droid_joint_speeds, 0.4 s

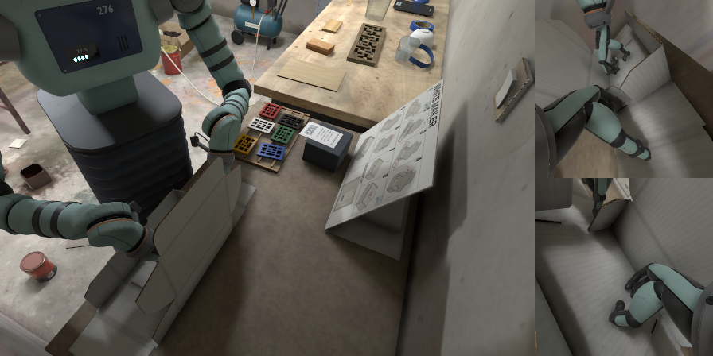R joints 28 24 -32 92 59 -77 16, 476 -100 -3, -3 -3 -100, 73 69 -5, 13, tips 14 22 88, 15 58 87, 5 36 59. L joints 21 22 -34 111 54 -91 25, 406 66 29, 3 8 -100, -66 75 4, 60, tips 13 10 103, 13 -88 104, 5 -37 63. Torso joints 325. Base. Camera 819 -175 665, -47 47 -75, 66 75 6

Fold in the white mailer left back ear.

[0.00, 0.00, 0.00, 0.00, 0.00, 0.00, 0.00, 0.79, 0.000, 0.000, 0.000, 0.000, 0.000, 0.000, 0.000, 0.000, 0.002, 0.20, -0.18, -0.11, -0.35, -0.36, 0.27, -0.12, 0.26, 0.000, 0.000, 0.000, 0.001, -0.003, -0.001, 0.000, 0.000, 0.000, 0.000, 0.000, 0.000, 0.000]
